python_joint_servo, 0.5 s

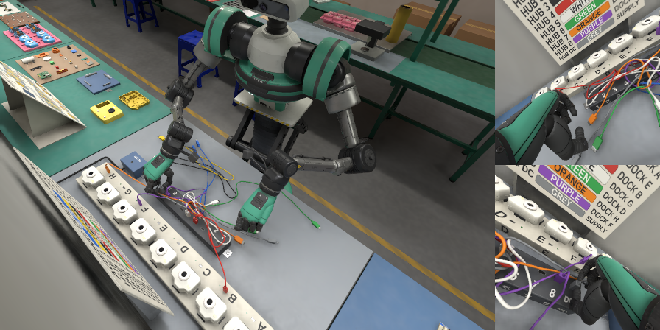R joints 38 25 -46 102 6 -85 60, 546 -103 39, 8 1 -100, 97 -24 7, 3, tips 18 34 105, 19 60 106, 6 44 69, -10 40 63, -21 39 55. L joints 24 42 -18 117 34 -80 30, 502 225 91, -1 -5 -100, -100 5 0, 13, tips 18 -27 107, 17 -67 108, 7 -44 74, -10 -40 66, -21 -39 59. Torso joints 273. Base. Camera 860 415 796, -58 -34 -74, -56 83 6
right.servo_j([0.660, 0.432, -0.798, 1.787, 0.098, -1.479, 1.046])
right.gripper.move(0.003)
right.move_thumb(0.018, 0.034, 0.105)
right.move_index(0.019, 0.060, 0.106)
right.move_middle(0.006, 0.044, 0.069)
right.move_ring(-0.010, 0.040, 0.063)
right.move_little(-0.021, 0.039, 0.055)
left.servo_j([0.411, 0.738, -0.323, 2.044, 0.599, -1.401, 0.527])
left.gripper.move(0.013)
left.move_thumb(0.018, -0.027, 0.107)
left.move_index(0.017, -0.067, 0.108)
left.move_middle(0.007, -0.044, 0.074)
left.move_ring(-0.010, -0.040, 0.066)
left.move_little(-0.021, -0.039, 0.059)
torso.move(0.273)
base.move(0.000, 0.000, 0.000)

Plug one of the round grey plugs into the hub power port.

right.servo_j([0.683, 0.455, -0.754, 1.855, 0.142, -1.549, 1.011])
right.gripper.move(0.015)
right.move_thumb(0.018, 0.027, 0.107)
right.move_index(0.016, 0.070, 0.108)
right.move_middle(0.006, 0.044, 0.078)
right.move_ring(-0.010, 0.040, 0.066)
right.move_little(-0.021, 0.039, 0.060)
left.servo_j([0.375, 0.635, -0.339, 1.891, 0.442, -1.292, 0.685])
left.gripper.move(0.012)
left.move_index(0.017, -0.066, 0.108)
